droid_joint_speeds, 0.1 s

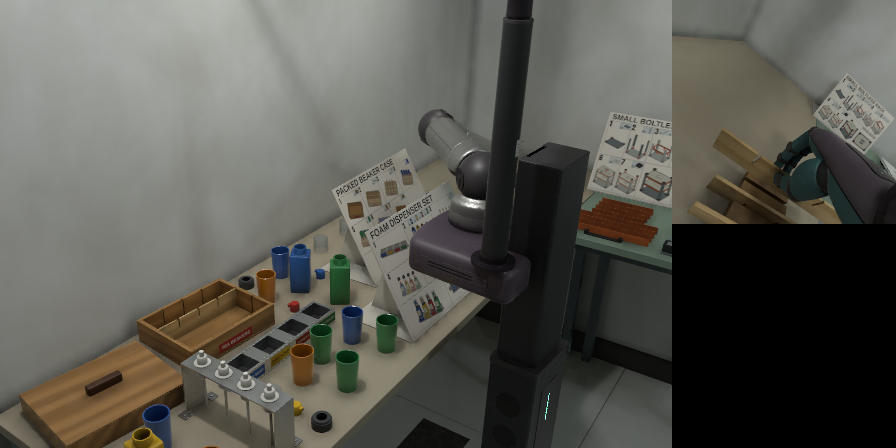R joints 40 89 -57 55 -101 -20 167, 357 -676 102, 1 -12 -99, 8 -99 13, 0, tips 15 40 124, 23 54 125, 6 54 125, -10 41 57, -21 39 52. Torso joints 880. Base. Camera -637 1313 1026, 59 -69 -43, -76 -65 0

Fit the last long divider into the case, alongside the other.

[-0.22, -0.69, 0.34, 0.70, 0.21, 0.37, -0.80, 1.00, 0.000, 0.000, 0.000, 0.000, 0.000, 0.000, 0.000, 0.000, 0.000, 0.000, 0.000, 0.000, 0.000, 0.000, 0.000, 0.000, 0.000, 0.000, 0.00]
